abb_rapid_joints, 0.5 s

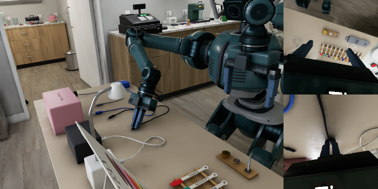R joints 108 41 -118 121 -118 58 -104, 477 -129 15, 49 12 -86, -23 97 0, 9. L joints 148 56 -117 116 -53 98 -125, 340 241 232, 0 0 -100, 0 100 0, 110. Torso joints 257. Base. Camera 859 565 484, -48 -79 -39, -84 54 -6
T_ROB_R: MoveAbsJ [107.9,41.4,-118.1,120.7,-117.7,58.5,-104.0], vmax, fine, tool0;
T_ROB_R: g_MoveTo 9.4;
T_ROB_L: MoveAbsJ [147.6,55.7,-116.7,116.1,-53.1,97.7,-124.5], vmax, fine, tool0;
T_ROB_L: g_MoveTo 110.0;
Set_torso [257.2];
Set_base [0.0,0.0,0.0];

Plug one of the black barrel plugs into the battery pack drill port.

T_ROB_R: MoveAbsJ [109.9,38.7,-115.1,111.3,-109.5,60.8,-107.7], vmax, fine, tool0;
T_ROB_R: g_MoveTo 0.0;
Set_base [0.1,0.0,0.0];
